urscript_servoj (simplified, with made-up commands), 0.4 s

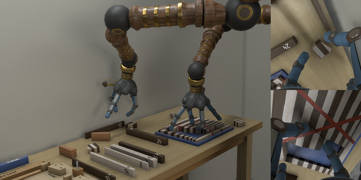R joints 3 87 -123 112 68 -71 -43, 461 79 52, 14 -12 -98, -93 33 -17, 47, tips 0 -33 179, 133 0 169, 0 34 179, -129 0 169. L joints 45 92 -118 94 77 -59 -101, 755 311 108, 19 8 -98, 89 40 20, 52, tips 0 36 179, 144 0 159, 0 -36 179, -144 0 160. Torso joints 430. Base. Camera -682 1307 590, 78 -59 -21, -61 -79 -4
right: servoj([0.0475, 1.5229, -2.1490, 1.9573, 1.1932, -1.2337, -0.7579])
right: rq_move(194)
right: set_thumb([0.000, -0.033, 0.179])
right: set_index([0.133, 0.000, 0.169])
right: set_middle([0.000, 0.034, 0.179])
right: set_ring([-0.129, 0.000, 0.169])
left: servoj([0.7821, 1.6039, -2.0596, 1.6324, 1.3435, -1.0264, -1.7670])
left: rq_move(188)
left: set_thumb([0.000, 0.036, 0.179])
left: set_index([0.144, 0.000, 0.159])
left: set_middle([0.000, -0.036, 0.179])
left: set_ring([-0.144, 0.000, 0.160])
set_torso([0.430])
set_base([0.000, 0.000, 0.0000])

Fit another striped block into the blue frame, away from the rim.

right: servoj([0.0505, 1.5238, -2.1492, 1.9579, 1.1929, -1.2324, -0.7594])
right: rq_move(213)
right: set_thumb([0.000, -0.029, 0.177])
right: set_index([0.134, 0.000, 0.168])
right: set_middle([0.000, 0.028, 0.177])
left: servoj([0.7473, 1.5892, -2.0536, 1.6230, 1.3318, -1.0402, -1.7369])
left: set_index([0.147, 0.000, 0.157])
left: set_middle([0.000, -0.035, 0.179])
left: set_ring([-0.147, 0.000, 0.156])
set_base([0.000, 0.000, -0.0002])
